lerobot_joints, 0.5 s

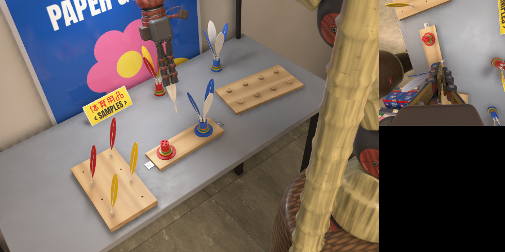R joints -20 32 25 67 4 72 -79, 613 235 185, -28 -3 -96, 95 12 -28, 0. Torso joints 285. Base. Camera -275 441 873, 69 -20 -70, -34 -94 -7
{"j1.pos": -20.1, "j2.pos": 32.2, "j3.pos": 24.8, "j4.pos": 66.7, "j5.pos": 4.4, "j6.pos": 71.9, "j7.pos": -78.8, "grip.pos": 0, "t1.pos": 284.7, "forward.pos": 0.0, "left.pos": 0.0, "turn_left.pos": 0.0}

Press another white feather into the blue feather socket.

{"j1.pos": -18.1, "j2.pos": 23.7, "j3.pos": 28.6, "j4.pos": 76.1, "j5.pos": 0.0, "j6.pos": 68.0, "j7.pos": -89.6, "grip.pos": 0, "t1.pos": 284.7, "forward.pos": 0.0, "left.pos": 0.1, "turn_left.pos": 0.0}
